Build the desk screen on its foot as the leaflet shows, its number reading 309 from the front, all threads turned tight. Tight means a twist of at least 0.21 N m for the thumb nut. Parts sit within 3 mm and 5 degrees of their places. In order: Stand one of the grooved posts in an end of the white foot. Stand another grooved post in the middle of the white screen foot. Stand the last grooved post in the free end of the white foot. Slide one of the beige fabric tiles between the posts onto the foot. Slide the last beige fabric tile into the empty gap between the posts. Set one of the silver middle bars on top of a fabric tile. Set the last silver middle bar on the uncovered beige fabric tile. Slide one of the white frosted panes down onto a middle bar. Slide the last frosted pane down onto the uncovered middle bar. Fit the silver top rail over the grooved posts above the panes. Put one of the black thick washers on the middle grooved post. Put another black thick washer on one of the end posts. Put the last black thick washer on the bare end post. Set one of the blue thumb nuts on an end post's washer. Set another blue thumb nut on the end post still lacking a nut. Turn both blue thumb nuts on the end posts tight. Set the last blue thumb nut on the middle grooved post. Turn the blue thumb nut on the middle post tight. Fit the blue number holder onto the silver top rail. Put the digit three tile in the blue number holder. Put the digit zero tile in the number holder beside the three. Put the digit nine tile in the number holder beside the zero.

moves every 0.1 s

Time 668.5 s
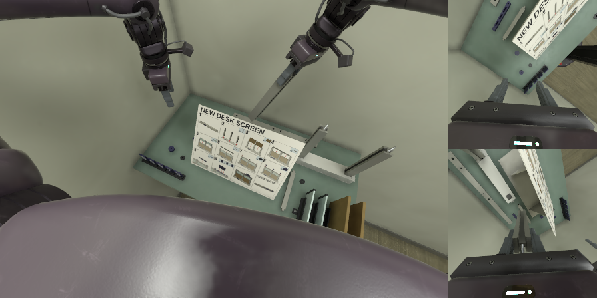C561 R546598367470595505427480434030e592517288 L454608360500600500516500401060e405519306

R497539512503480484500
R496540506502480485500e458517526
R495541499501480486500e467524522
R496540494500482487500e473527519
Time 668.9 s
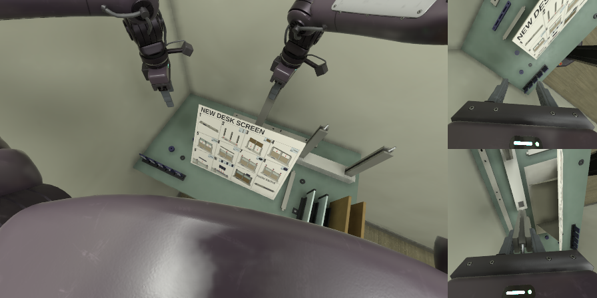C561 R544616370491600501448497415030e577522298 L454608360500600500516500401060e406519305

R497536493499486490500e479528515
R499530493499491494500e485524511
R500520494500496497500
R501510496500498499500
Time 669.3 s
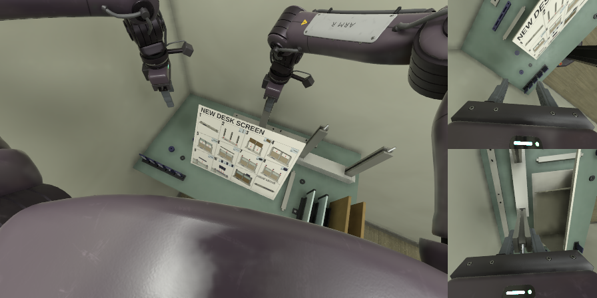C562 R543628368500600500458500409030e571531302 L454608360500600500516500401060e406519305

R500503497
hold
hold
hold
